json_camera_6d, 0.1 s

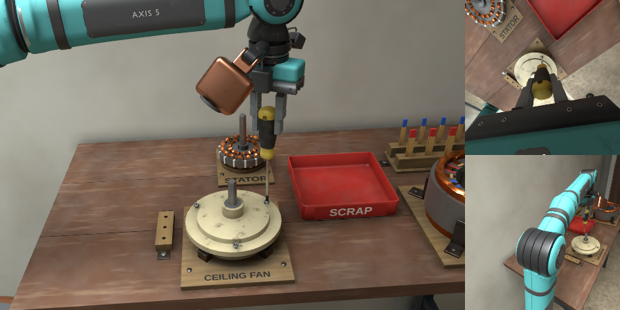R 62 -54 844, 1 87 49, 91 19 -36, 31. Camera 639, -3 -84 -53
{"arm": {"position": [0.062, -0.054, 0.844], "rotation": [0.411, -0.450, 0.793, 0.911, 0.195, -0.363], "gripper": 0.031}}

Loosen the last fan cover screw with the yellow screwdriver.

{"arm": {"position": [0.062, -0.051, 0.845], "rotation": [0.642, -0.370, 0.671, 0.766, 0.325, -0.554], "gripper": 0.022}}
